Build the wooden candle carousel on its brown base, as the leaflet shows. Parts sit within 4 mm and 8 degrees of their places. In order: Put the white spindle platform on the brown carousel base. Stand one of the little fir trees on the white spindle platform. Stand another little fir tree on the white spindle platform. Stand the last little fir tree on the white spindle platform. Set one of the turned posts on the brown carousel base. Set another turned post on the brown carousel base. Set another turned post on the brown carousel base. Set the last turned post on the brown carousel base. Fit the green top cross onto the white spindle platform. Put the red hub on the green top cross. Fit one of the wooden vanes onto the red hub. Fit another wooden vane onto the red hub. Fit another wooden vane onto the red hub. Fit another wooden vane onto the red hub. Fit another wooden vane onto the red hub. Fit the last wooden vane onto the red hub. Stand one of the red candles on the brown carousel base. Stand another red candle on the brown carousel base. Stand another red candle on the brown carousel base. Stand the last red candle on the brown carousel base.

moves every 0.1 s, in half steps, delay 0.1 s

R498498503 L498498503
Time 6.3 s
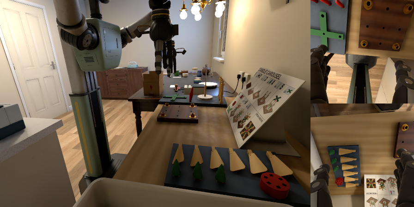C519 R506518393500600501520500598126t500425645i523574647m500574647r477574647e432429388 L522536496500600500481500402126t500576645i523426647m500426647r477426647e509442566

Li500498499r500498499
Li500490495r500490495
Li500486493r500486493
Li500480489r500480489
Li500485491r500485491
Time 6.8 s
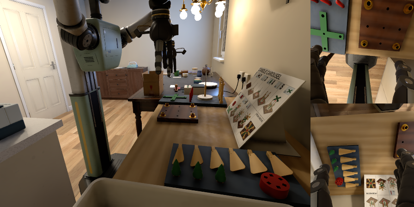C519 R506518393500600501520500598126t500425645i523574647m500574647r477574647e432429388 L522536497500600501481500402126t500576645i523413640m500426647r477413640e508441566

Li500487491r500487491
Li500490492r500490492
hold
hold
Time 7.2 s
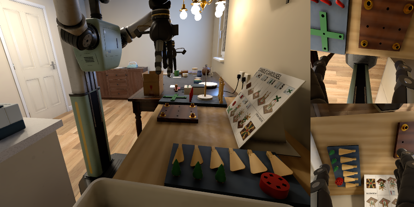C519 R506518393500600501520500598126t500425645i523574647m500574647r477574647e432429388 L522536497500600501481500402126t500576645i523399630m500426647r477399630e508441566

Li500499499r500499499 B501496502
B504486508
L498500499 B508472516
B512460524
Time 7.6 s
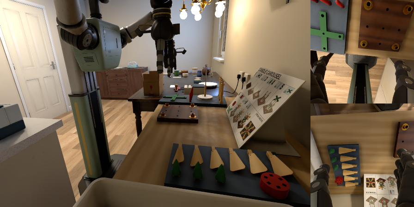C519 R508518392500600500518500598126t500425645i523574647m500574647r477574647e434429386 L523536496500600500482500402126t500576645i523398629m500426647r477398629e508441564

B515451529
B516447530
B517446531
B516450530
